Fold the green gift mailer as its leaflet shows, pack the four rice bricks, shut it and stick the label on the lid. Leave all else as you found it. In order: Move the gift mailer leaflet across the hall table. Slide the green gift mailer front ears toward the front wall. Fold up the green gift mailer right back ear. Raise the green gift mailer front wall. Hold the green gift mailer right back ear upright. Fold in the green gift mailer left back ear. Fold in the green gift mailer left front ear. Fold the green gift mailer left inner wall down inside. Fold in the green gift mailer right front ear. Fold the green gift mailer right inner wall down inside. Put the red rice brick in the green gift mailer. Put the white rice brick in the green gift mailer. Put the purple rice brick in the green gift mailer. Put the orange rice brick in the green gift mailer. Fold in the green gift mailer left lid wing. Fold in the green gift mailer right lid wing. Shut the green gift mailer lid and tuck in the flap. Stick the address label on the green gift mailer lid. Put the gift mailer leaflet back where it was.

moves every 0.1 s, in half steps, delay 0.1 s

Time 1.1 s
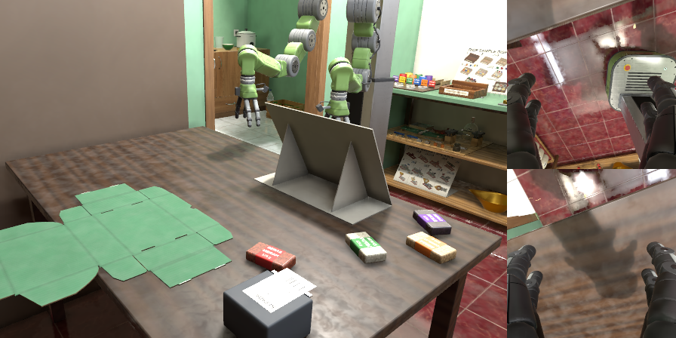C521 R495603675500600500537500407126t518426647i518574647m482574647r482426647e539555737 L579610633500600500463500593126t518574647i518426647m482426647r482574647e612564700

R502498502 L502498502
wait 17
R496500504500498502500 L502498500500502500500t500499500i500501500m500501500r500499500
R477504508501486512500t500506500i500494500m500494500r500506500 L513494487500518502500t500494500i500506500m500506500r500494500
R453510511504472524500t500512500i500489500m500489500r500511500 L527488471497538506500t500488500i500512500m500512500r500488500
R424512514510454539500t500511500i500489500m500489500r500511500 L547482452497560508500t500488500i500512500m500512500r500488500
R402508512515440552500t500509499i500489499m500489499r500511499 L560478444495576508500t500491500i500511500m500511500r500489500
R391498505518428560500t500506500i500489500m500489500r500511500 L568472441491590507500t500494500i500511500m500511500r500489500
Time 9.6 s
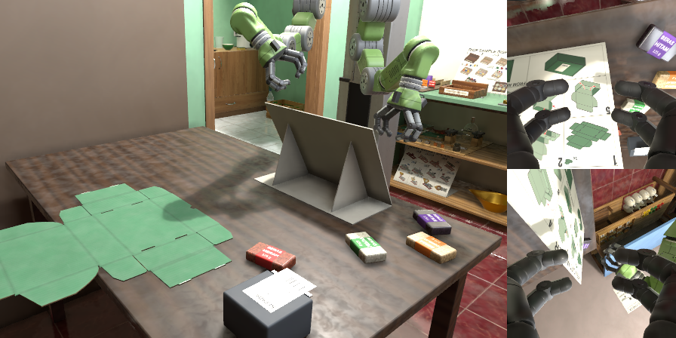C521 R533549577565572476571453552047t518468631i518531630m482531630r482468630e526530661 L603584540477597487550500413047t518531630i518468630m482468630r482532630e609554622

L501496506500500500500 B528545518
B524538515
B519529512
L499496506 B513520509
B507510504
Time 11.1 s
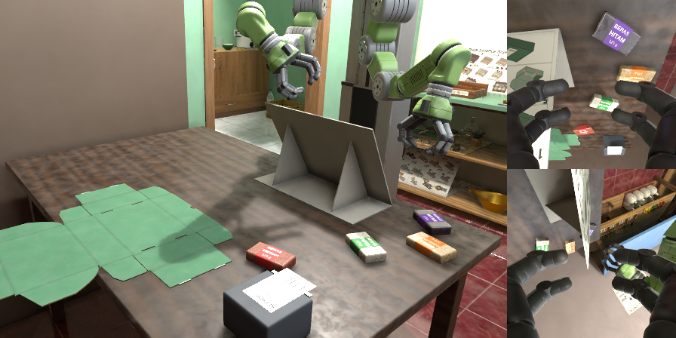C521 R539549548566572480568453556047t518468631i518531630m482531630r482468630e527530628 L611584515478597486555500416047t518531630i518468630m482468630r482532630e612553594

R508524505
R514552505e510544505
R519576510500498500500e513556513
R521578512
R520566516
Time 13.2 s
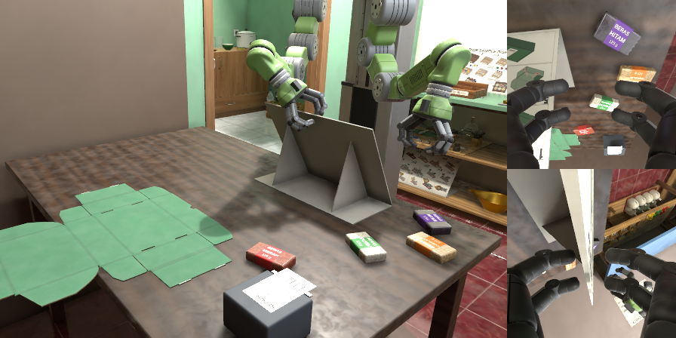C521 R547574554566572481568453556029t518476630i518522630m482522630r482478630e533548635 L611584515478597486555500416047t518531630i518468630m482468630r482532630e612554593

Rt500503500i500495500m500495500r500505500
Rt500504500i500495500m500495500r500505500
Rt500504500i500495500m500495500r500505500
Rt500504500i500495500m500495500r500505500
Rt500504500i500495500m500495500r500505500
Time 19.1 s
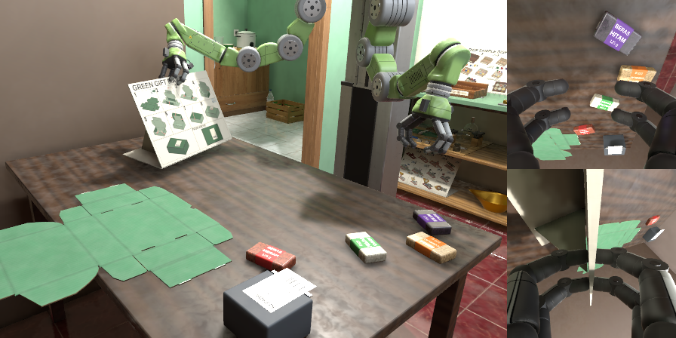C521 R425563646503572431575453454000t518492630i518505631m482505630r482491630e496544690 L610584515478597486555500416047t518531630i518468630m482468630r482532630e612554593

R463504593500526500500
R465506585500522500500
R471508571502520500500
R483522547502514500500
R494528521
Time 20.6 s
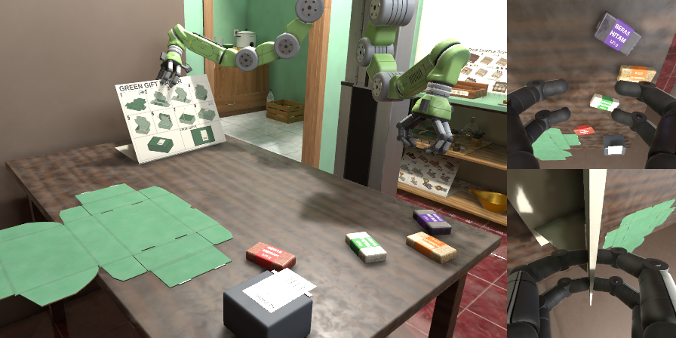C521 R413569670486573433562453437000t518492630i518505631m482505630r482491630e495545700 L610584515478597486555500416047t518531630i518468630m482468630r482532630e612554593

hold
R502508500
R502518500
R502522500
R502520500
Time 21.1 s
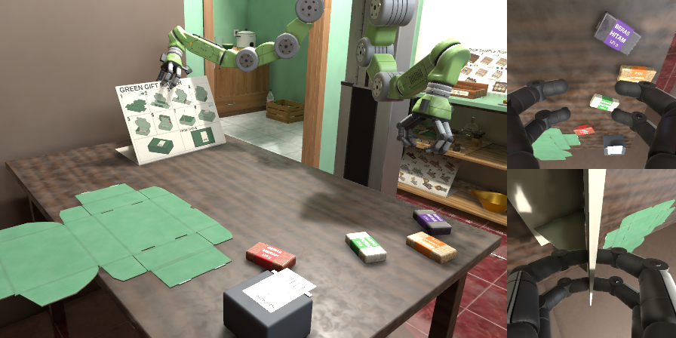C521 R413571670487572432562453437000t518492630i518505631m482505630r482491630e495545701 L611584515478597486555500416047t518531630i518468630m482468630r482532630e612554593

R504514500
Re502514498
hold
R504504498
hold
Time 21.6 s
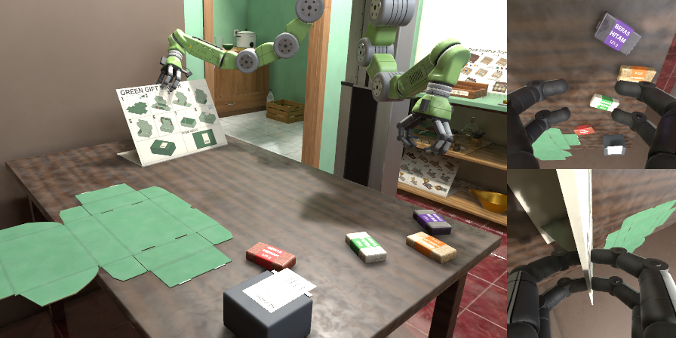C521 R413574670487572432562453438000t518492630i518505630m482505630r482491630e495547701 L611584515478597486555500416047t518531630i518468630m482468630r482532630e612554593

R502496500500500500500
hold
hold
hold
Rt500513490i500478482m500478482r500522483 L488504501502500502500
R502498500t500506496i500490493m500490493r500511494 L470508501506498505500
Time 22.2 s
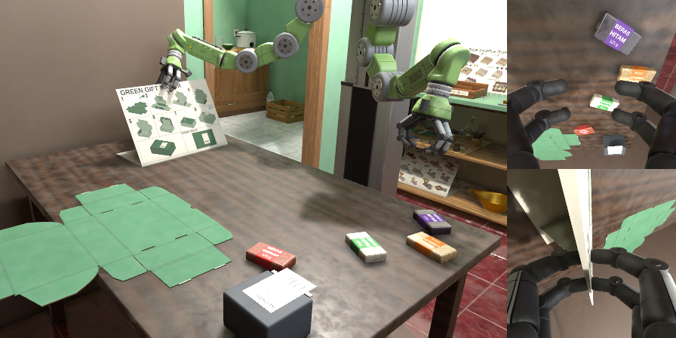C521 R413574670487572432562452438000t518492630i518505630m482505630r482491630e495546701 L610584515478597486555500416047t518531630i518468630m482468630r482532630e612554593

Rt500499500i500499500m500499500r500501500 L454514501507498507500
Ri500501500m500501500r500499500 L441518502509498509500
Rt500498500i500502500m500502500r500498500 L429522503511498509500
Rt500498500i500502500m500503500r500498500 L421522502513496511500
Rt500496500i500505500m500505500r500496500 L417524502513496511500
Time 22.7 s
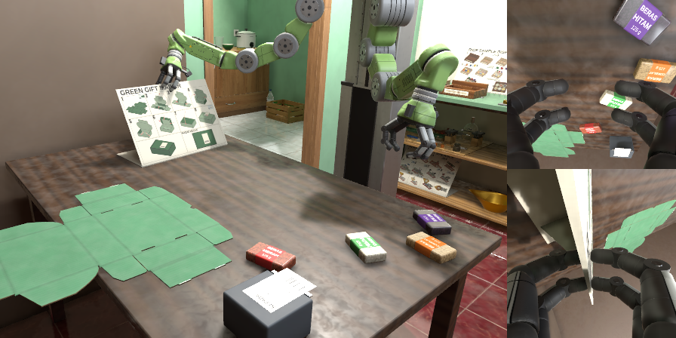C521 R413574670487572432562452438001t518489630i518507631m482506631r482489631e495546701 L597588516473596492556509417047t518531630i518468630m482468630r482532630e611554593

R502496500t500489501i500512500m500512500r500490500 L417526502515496514500
R497480508502500502500t500484500i500517500m500516500r500483499 L419524504513498513500
R490460515t500483500i500519500m500519500r500477498 L419522504513498513500
R484446520t500488501i500515500m500515500r500486499 L417524504513496511500
R484444517502502500500t500494501r500494500 L417524502513496511500
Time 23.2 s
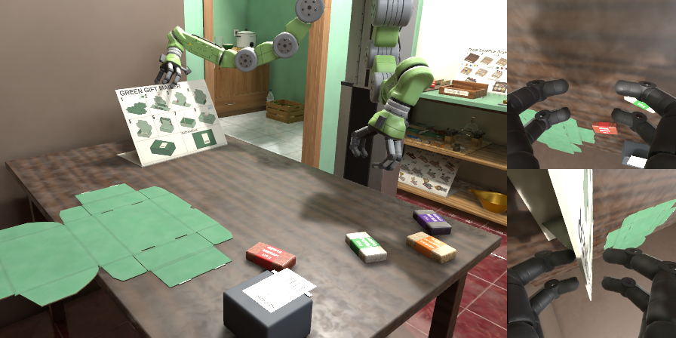C521 R412570672486572433562454437033t518473631i518522631m482522631r482473630e494544701 L576594516464593503556524421047t518531630i518468630m482468630r482532630e608554589

R502450500513508509500r500501501 L417524504513496513500
R527460475528514519500 L417522502513496513500
R560482442545524531500t500501499 L421524502513496513500
R583496416558530538500 L424524500513498513500
R593512397562532540500 L421524502511496513500
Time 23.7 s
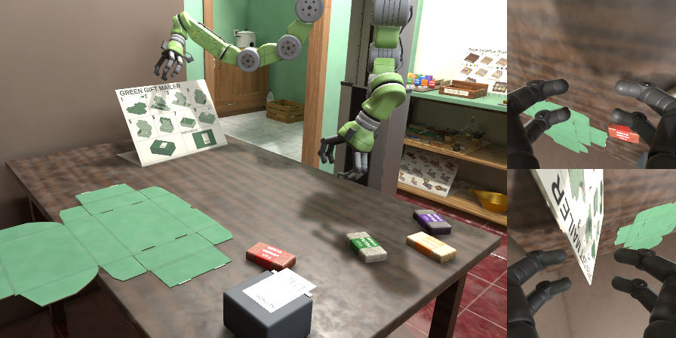C521 R414560669471581449560474424048t518467632i518531631m482531631r482468631e500547695 L553600518455589513556539427047t518531630i518468630m482468630r482532630e603555583

R585522390557528538500 L419522504509496511500
R559546391540516526500 L417522508503494508500
R528566396519504512500 L414520512497492508500
R500582403498492498500 L414518517491490505500
R487592406485484486500 L413516521485488505500
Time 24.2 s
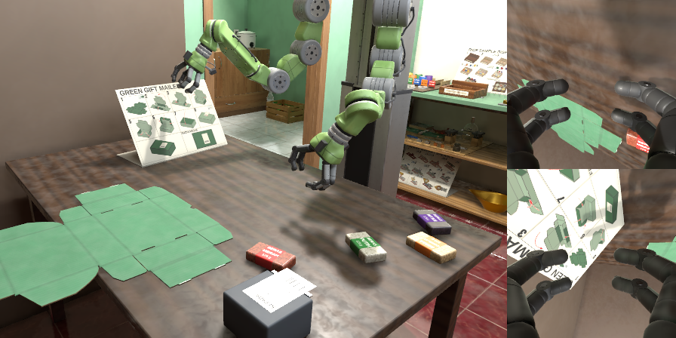C521 R430569643442581490545521413047t518468631i518531631m482531631r482468631e523563676 L532606518448584516555548432047t518531630i518468630m482468630r482532630e597557579

R481592410480478482500 L415516526480488502500
R479592409478478482500 L417516528474486499500
R477592409478478484500 L417514528472484499500
R479592409478478484500 L419512526472484499500
R479590411478480484500 L423512524474486497500
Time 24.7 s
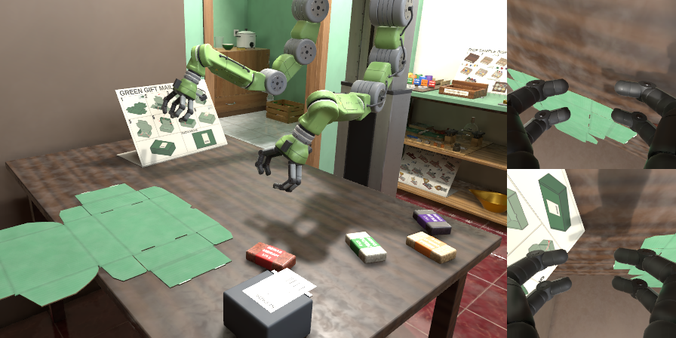C521 R425595616459585468561500421047t518468631i518531631m482531631r482468631e516562670 L508612524448585494564534431047t518531630i518468630m482468630r482532630e591561587

R479586413478480484500 L429510523476488498500
R483572426479484486500 L444510518480490500500
R487554444483488488500 L458506514484492500500
R495530469 L477500508490494501500
L491498505
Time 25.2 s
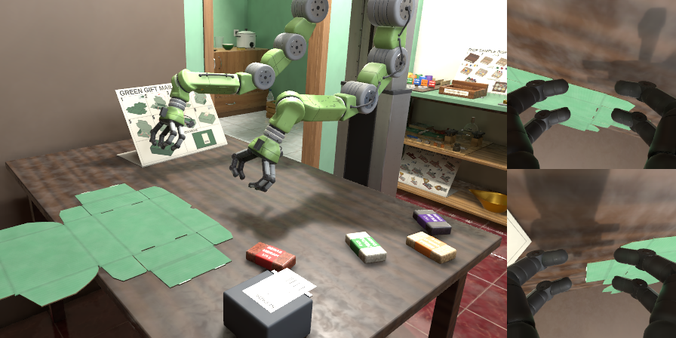C521 R422613598475584452570481431047t518468631i518531631m482531631r482468631e506556664 L494615528451584476570522432047t518531630i518468630m482468630r482532630e586562590

R502498500498498500500 L502500502498500500500
hold
hold
hold
L502498500
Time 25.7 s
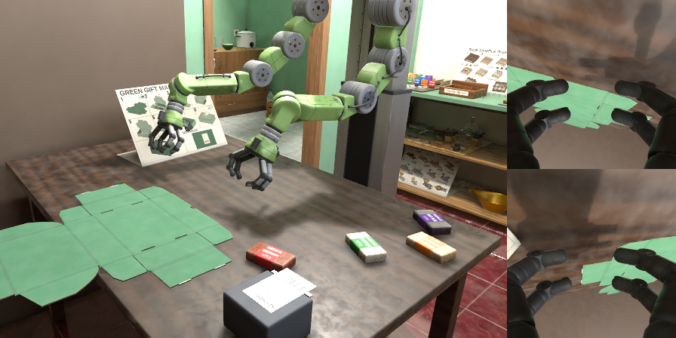C521 R421614596477583450571479433047t518468631i518531631m482531631r482468631e504554664 L492614528451583474571520432047t518531630i518468630m482468630r482532630e586562590

R502498502 L504498500
R500498502 L504498498
hold
hold
hold
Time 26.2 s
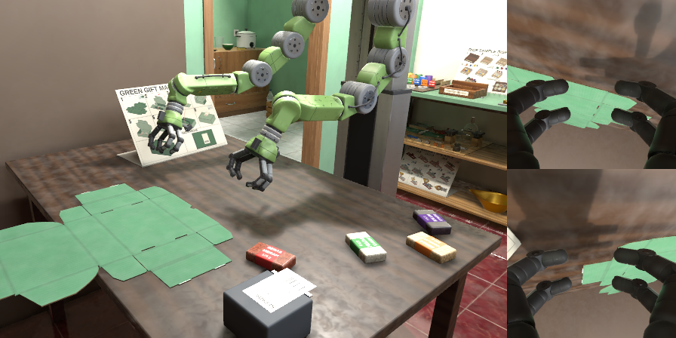C521 R421614597477583450571479433047t518468631i518531631m482531631r482468631e504554664 L492614528451583474571520432047t518531630i518468630m482468630r482532630e586562590

B500503499
B501513497
B503527493
B505542490
B506551488
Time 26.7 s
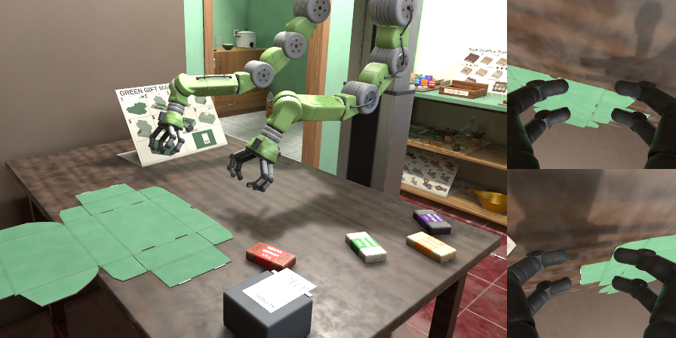C521 R423615594476583449570479432047t518468631i518531631m482531631r482468631e506554660 L493614525451583474570520431047t518531630i518468630m482468630r482532630e587562586

B506556487
B506555487
B506548488
B504536490
B502521494
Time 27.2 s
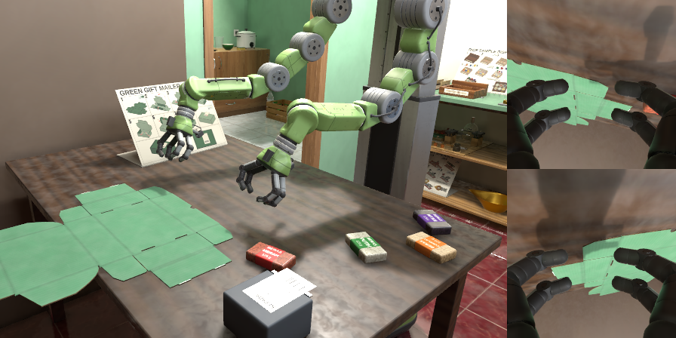C521 R433614575473583452567480428047t518468631i518531631m482531631r482468631e520554638 L501615502449583477567521428047t518531630i518468630m482468630r482532630e597562560

B503509497
B511507497
B523513494
B535520490
B542525488
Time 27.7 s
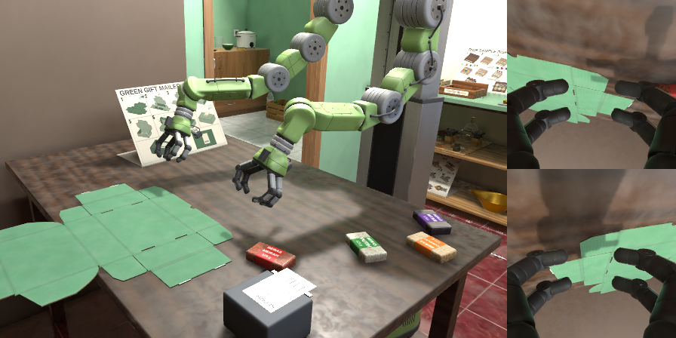C521 R430614573473583451566479428047t518468631i518531631m482531631r482468631e518554633 L496613499449583477565520427047t518531630i518468630m482468630r482532630e594562554

B543526487
B539523489
B530517491
B517510495
hold
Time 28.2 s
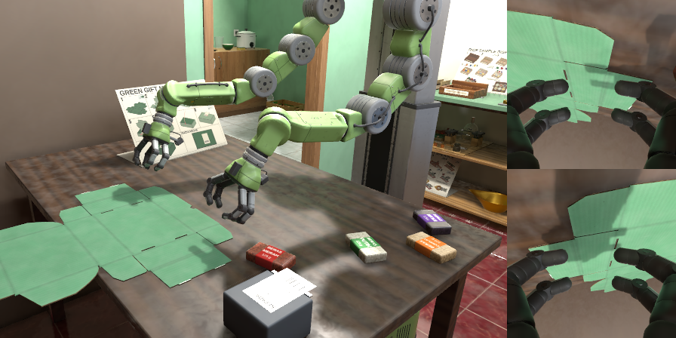C521 R416615558471583453563480425047t518468631i518531631m482531631r482468631e507554617 L479615482449583480563521425047t518531630i518468630m482468630r482532630e580562535

hold
hold
hold
R498504496
hold
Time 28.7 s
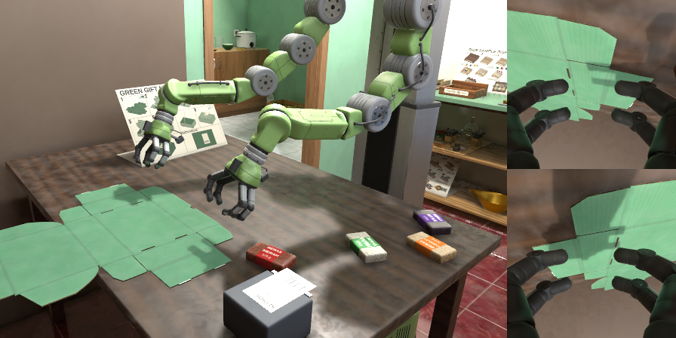C521 R416614559471583452563479425047t518468631i518531631m482531631r482468631e506554616 L479614483448583479563520425047t518531630i518468630m482468630r482532630e579562534

hold
hold
hold
hold
R504524500 L502524500
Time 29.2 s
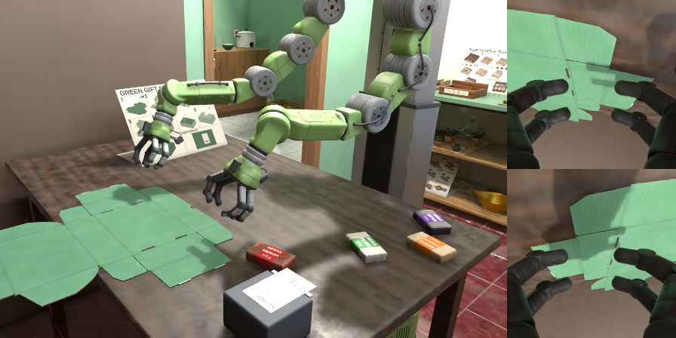C521 R416614559471583453563479425047t518468631i518531631m482531631r482468631e506554616 L479614483448583479563520425047t518531630i518468630m482468630r482532630e579562534

R504548498 L500548500
R506562499 L502562500
R506556499500502502500 L500554502500500502500
R508548497 L501548506
R509534495 L497534508
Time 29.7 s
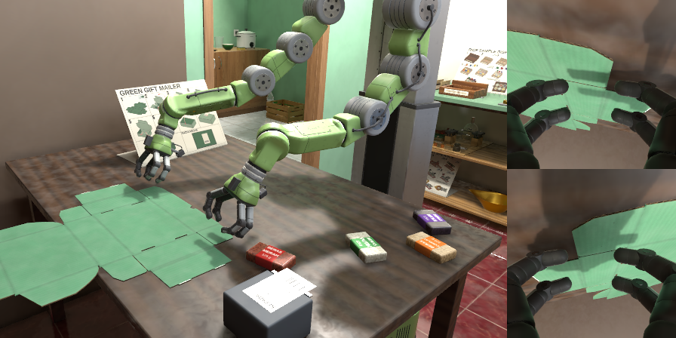C521 R417627559471583453562479425047t518468631i518531631m482531631r482468631e505554615 L479627483448583480563521425047t518531630i518468630m482468630r482532630e579564534

R511516491 L495520512
R513506489 L490508515
R513500491
hold
hold
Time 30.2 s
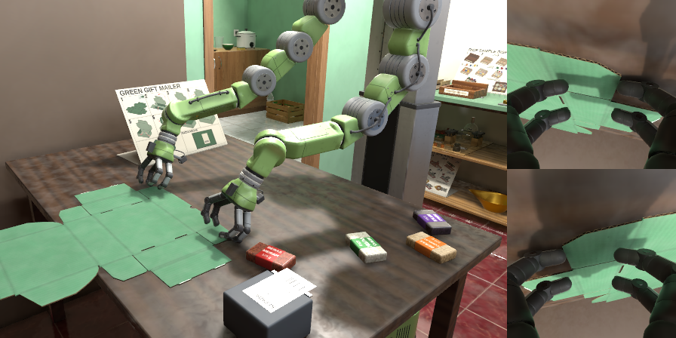C521 R418630556470583453562480424050t518466631i518531631m482531631r482468631e505554614 L477630485448583479562520425050t518534631i518468630m482468630r482532630e577565534

Rt500504499 Lt500497500
R506502503 L501500508
R510504523500498496500t500505499 L507500531502500500500t500496500
R517504548503498494500 L515500556504500498500
R527504567503498492500t500505499 L525500575507500495500t500495499
R537504574505498492500 L532502582509500493500t500494499
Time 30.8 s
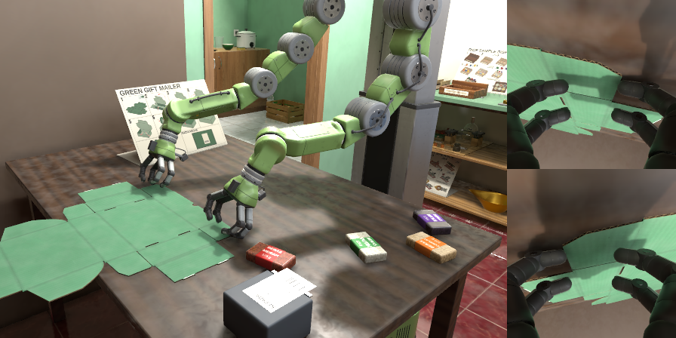C521 R420630562472584454563480425049t518467631i518531631m482531631r482468631e507556616 L479630492449584481562520425051t518535631i518468630m482468630r482532630e580565536

R549506573507498491500t500505499 L540502578509502493500
R560506566507498489500 L549502571509502491500t500493498
R568506559507498487500t500506499 L556502562511504489500
R573506556510500485500 L561502556513506489500t500492498
R577506552510500483500 L563502553513506487500
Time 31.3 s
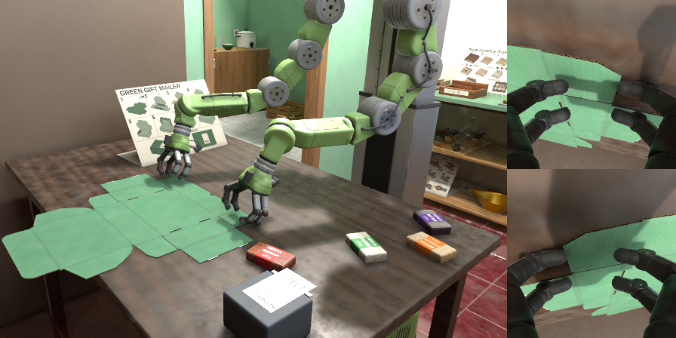C521 R432631580479589459563480425049t518467631i518531631m482531631r482468631e518565625 L491631509457589488562520424050t518534631i518468630m482468630r482532630e590566543

R579506550510500483500 L563502553514506485500t501492498
R580506548512498481500t501507499 L563502551514506485500t501492498
R582508546512498481500 L565504549516506485500
R584508545512500481500 L566504547516506483500
R588508543512500479500t500508499 L566504543516508483500t500492498
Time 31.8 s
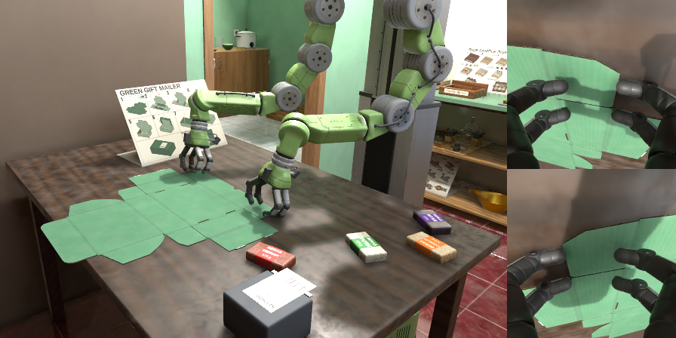C521 R451632594492595469561480424049t519466631i518531631m482531631r482468631e530570630 L509632521468595500560520423049t519533631i518468630m482468630r482532630e600566547

R590508541512502477500 L568504539516510481500
R595510538512502477500t500509499 L569504535518510482500t500491499
R601510532514504477500 L570502525518512480500
R606508525514506477500 L569502517516514480500
R603506518513506475500t499509499 L565502509516514480500t499492499
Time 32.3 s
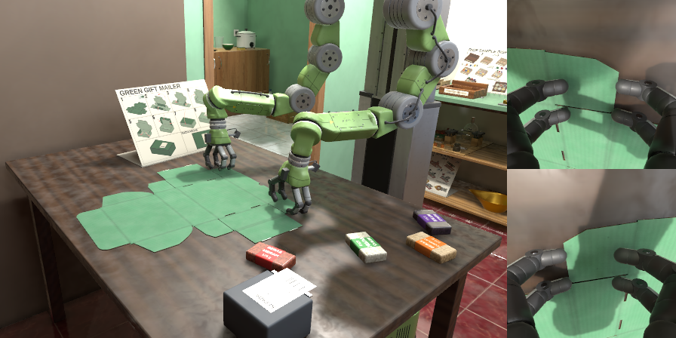C521 R474633604507598481557481420049t519467632i518531631m482531631r482468631e543573633 L527633529485598514555520419048t519533632i518468630m482468630r482532630e607563549

R591504515511506475500 L556500504516514480500
R560504508508504483500 L534500503512508485500t499491498
Rt500509498
L502500504502500498500r500501502
Rr500498502
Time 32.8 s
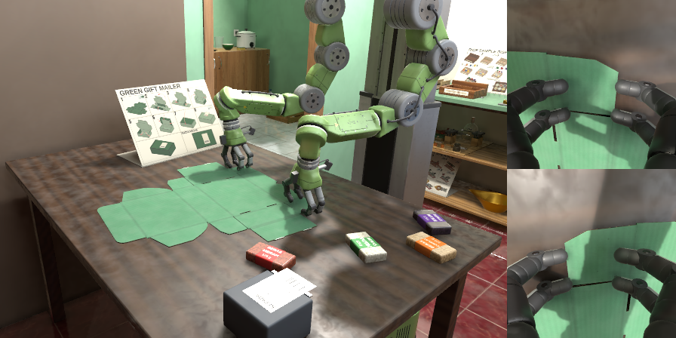C521 R488633608518598489552481417048t518467633i518531631m482531631r482469629e552573634 L537633530498597523551520417048t518532633i518468630m482468630r482531629e607562549

Lt500492498r500502502
R506504497e498506500 L498500504r500503503
R498496500496502500500r500497503e498506500 L498492496500498502500
R488486503496504504500e496502502 L496482483497498506500
R469472493493504509500r500496503e488496499 L479470472495496512500
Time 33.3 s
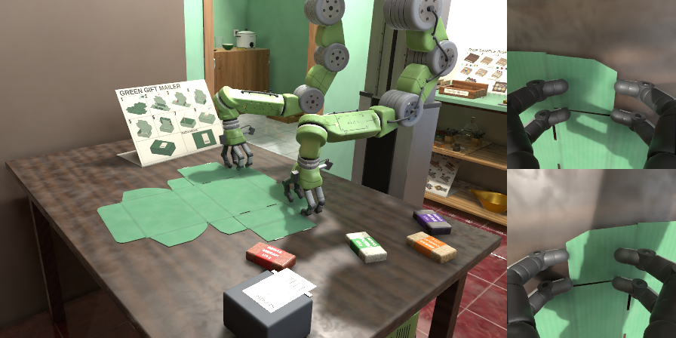C521 R487632608517598487552480417044t518472633i518531631m482531631r482468632e551573635 L536631528496598521551520417045t518529633i518468630m482468630r482532632e607562550

R450464475491504513500t500504498r500499500e475496493 L457464464492496515500t500496498r500501500e496496498
R426474456t500500499r500501499 L430474453t500500499r500499499
R407490444498502504500t500495500 L409490443t500504499
R394498437t500494500r500501499 L394496435t500506500r500499499
R392500437500500502500t500495500 L394500433
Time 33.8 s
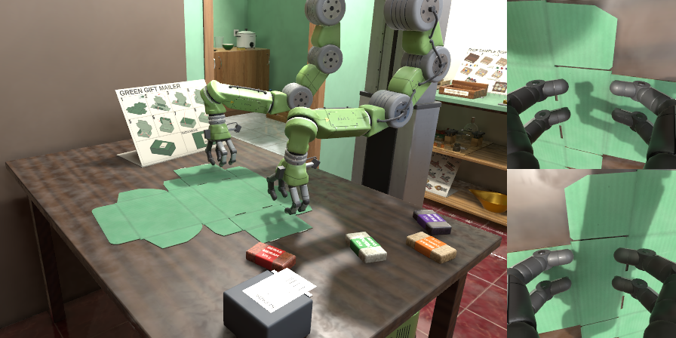C521 R468627597512598483551479417044t518471631i518531631m482531631r482468631e534570629 L518627515490598519551521417044t518529631i518468630m482468630r482532631e591561541

R394498437 L396498433t500503500
R397496441t500498500 L400496436
R411494447 L411496443
R426500456 L426500454
R451512469 L451512469
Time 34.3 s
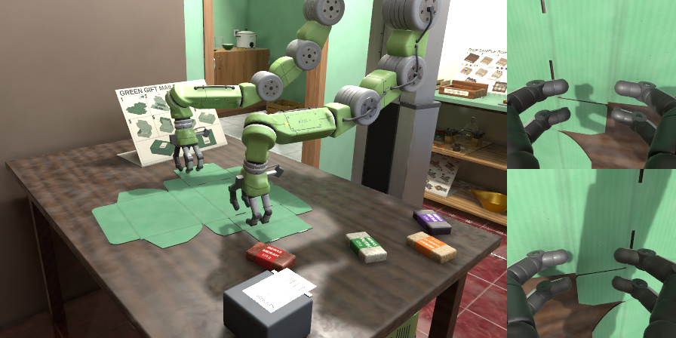C521 R445627583512598483551479417047t518468631i518531631m482531631r482468631e512559620 L495627501490598519551521417047t518531631i518468630m482468630r482532631e570556529

R470522481 L470522483
R485528488 L483530492
R493526489 L486528499
R503518486 L489520507
R510510485 L490508515
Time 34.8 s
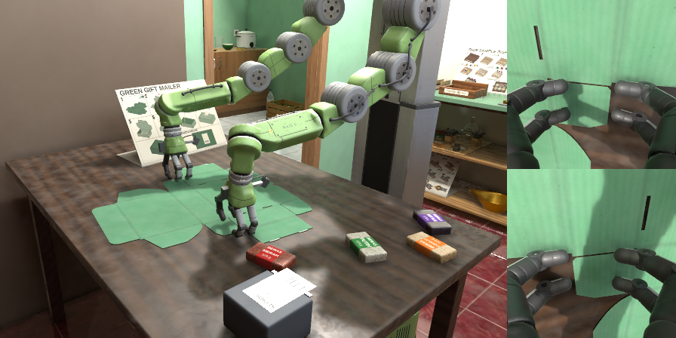C521 R438633578511598483551479417046t518469630i518531631m482531631r482468631e501550615 L488633497490598518551521417047t518531630i518468630m482468630r482532631e560553523

R511508489
L499504508
hold
hold
R498500504 L501498494r500497499
